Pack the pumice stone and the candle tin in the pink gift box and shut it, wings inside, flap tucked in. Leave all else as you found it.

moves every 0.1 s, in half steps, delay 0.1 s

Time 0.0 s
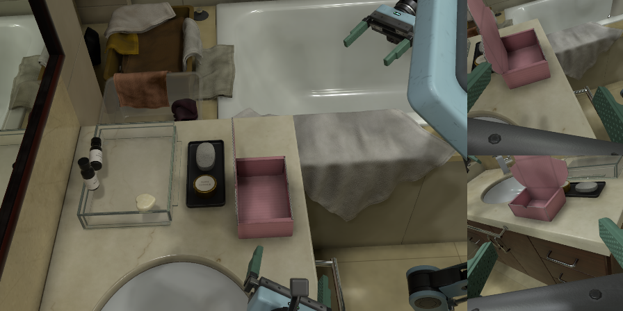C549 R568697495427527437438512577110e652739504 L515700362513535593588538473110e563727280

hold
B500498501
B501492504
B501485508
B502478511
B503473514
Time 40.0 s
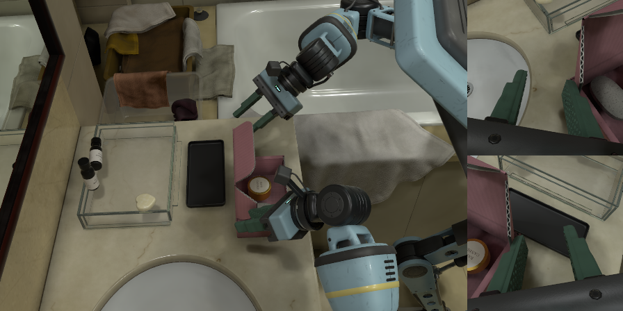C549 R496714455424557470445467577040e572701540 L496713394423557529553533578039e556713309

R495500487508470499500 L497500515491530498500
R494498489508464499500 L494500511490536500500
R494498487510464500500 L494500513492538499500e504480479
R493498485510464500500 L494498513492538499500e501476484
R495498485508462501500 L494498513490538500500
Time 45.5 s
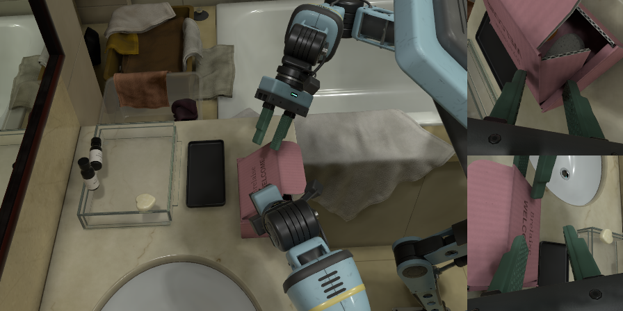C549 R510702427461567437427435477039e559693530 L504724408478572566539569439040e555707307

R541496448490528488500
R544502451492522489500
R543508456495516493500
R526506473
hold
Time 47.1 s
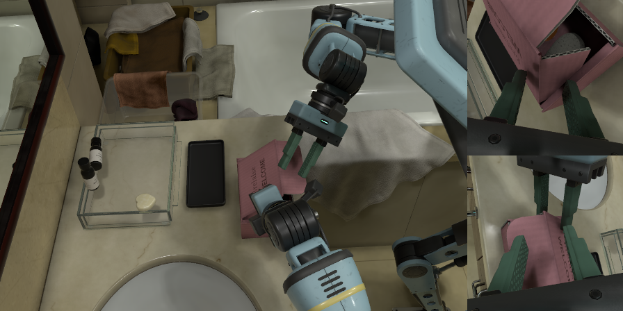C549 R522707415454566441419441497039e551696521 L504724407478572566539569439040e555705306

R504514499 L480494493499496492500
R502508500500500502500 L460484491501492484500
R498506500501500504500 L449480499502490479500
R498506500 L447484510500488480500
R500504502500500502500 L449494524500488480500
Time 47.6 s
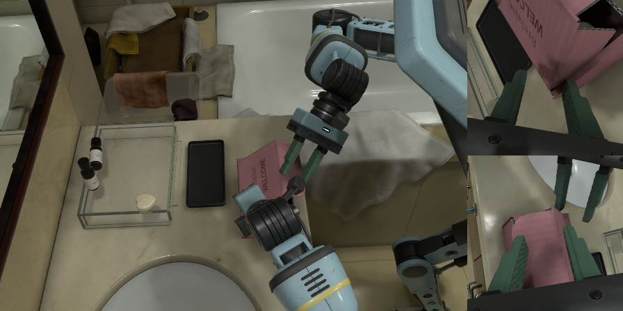C549 R522711414452564441421438497039e552699521 L497721406482574565549564441040e552703311

R500504502500500502500 L454504535500488480500
R498506500501500504500 L461516542500488478500
R498506500 L470526544500488480500
R498504500500500502500 L480532544501488482500
R498504500501500504500 L489532539501490484500
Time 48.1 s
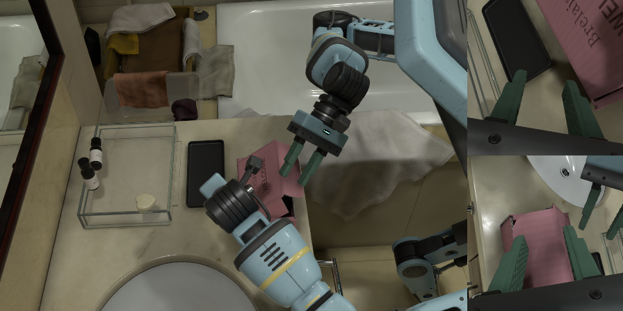C549 R522712415450563441423436497039e553700522 L486724416491576564568552448040e545700327

R498506500 L497526529
R498508500501500504500 L504520522502498498500
R494512501499500504500 L504510511
R488516500499500506500
R484518501501500506500
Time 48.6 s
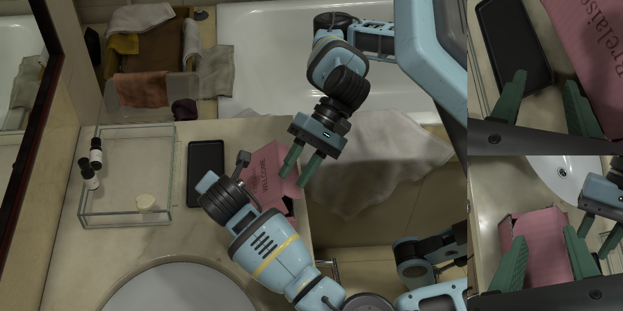C549 R521714415448561440425434497039e554701522 L485730423494576564574547452040e544702335

R484514501501500506500
R486512501501500506500
R486510499
R484508499500502502500
R484506501
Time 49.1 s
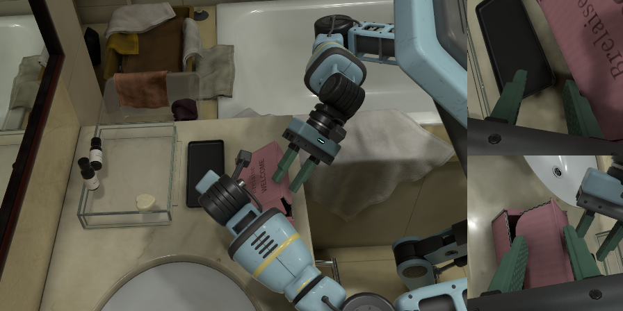C549 R518717414445559441428430497040e555704522 L485730423493576564574547452040e544702335

R490504500498500502500 L500500500
hold
hold
R496516499501500486500
R494528499502500469500e491486496
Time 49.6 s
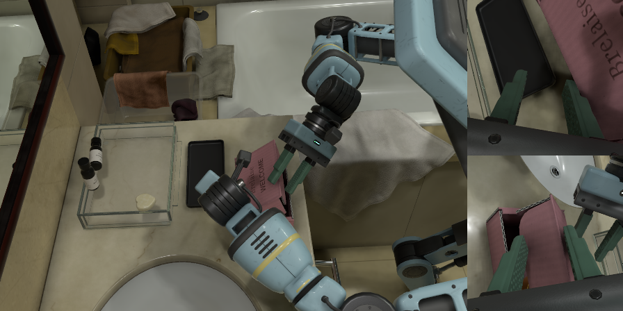C549 R516718414444558440429429498040e555705522 L485730423493576564574547452040e544702335

R494528499501500463500
R498522500501500463500
R506514501501500461500
R512506500501500461500
R516504499501502461500
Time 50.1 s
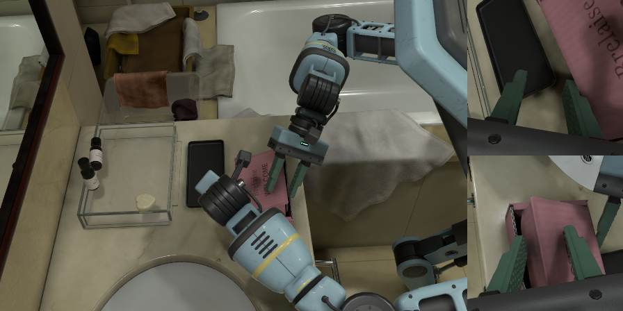C549 R516723414466573441411455496041e553702521 L485730423493576564574547452040e544702335

R518508499501500461500
R514510499501500463500
R510512500502500465500
R506514499500500469500
R504514499500500476500
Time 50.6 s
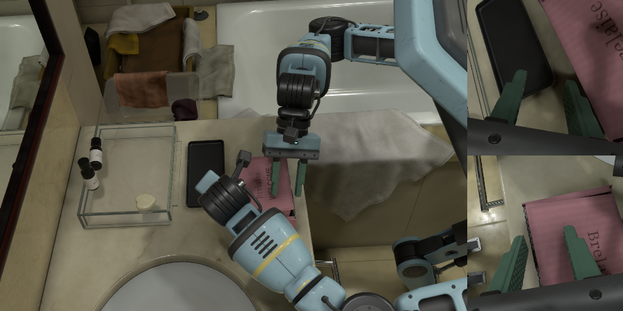C549 R520725415492581442401487496040e550701517 L485730423493576564574547451040e544702335

R502514500501500486500
R502514500501500492500
R502510500
hold
hold
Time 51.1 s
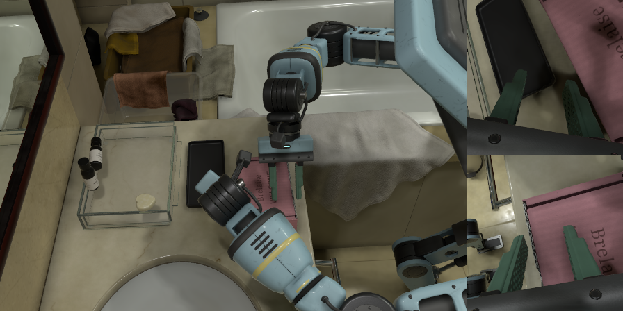C549 R520728415502582442400500496040e550703515 L485730423493576564574547451040e544702335

R499480518500502502500 L497478484500494498500
R499456539499506504500e517472538 L496454466501486494500
R497442562496512509500 L503442453504478491500
R498444578496516511524 L512446445504474491523
R496448588494518511500 L519450439504472489500
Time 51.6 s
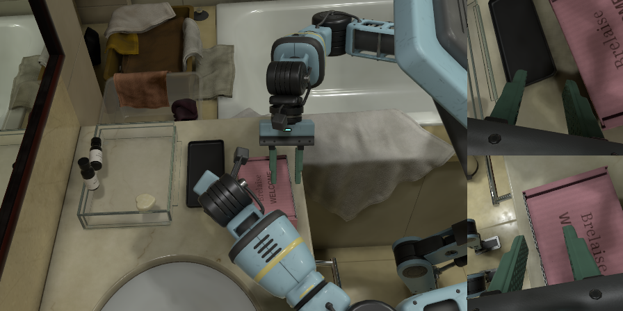C549 R520721423496581441400496501039e553699523 L485722417490576565580545460040e544699328

R496452590494516511540 L523452439504472489540
R499456592496516511534 L525452436504472489532
R499458592496516511540 L527454438506474489539
R497462584496516509500 L528460440506474489500
R497466572496514509500 L525464447504476489500
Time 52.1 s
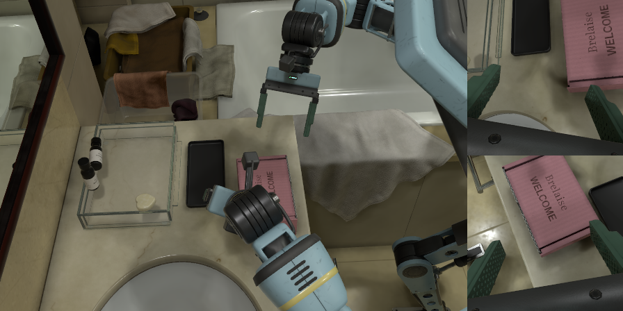C549 R519708448478576439403486518099e572693541 L491708400480574564591538485100e551695310

R499482541 L514478467501486494500
R500496512
R496500501
R498500500
hold
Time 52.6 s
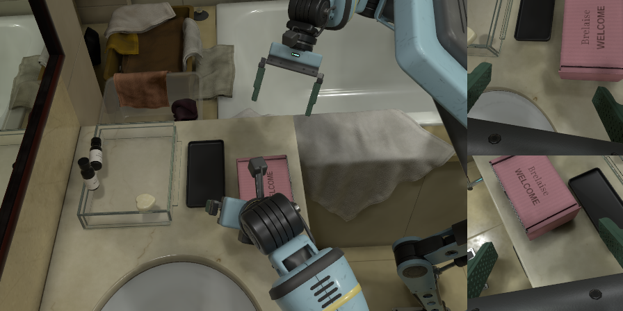C549 R518703457471574439405483524110e580690547 L494703392476574563594533497110e554693303

hold
hold
hold
hold
hold
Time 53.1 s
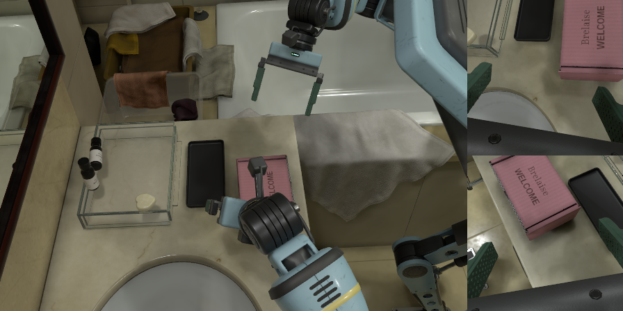C549 R518703458471574440405483524110e580690547 L494703392476574563594533496110e554693303

hold
hold
hold
hold
hold
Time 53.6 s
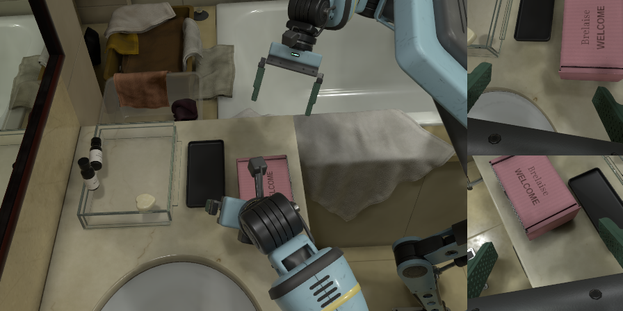C549 R518703457471574440405483524110e580690547 L494703392476574563594534496110e554693303

done
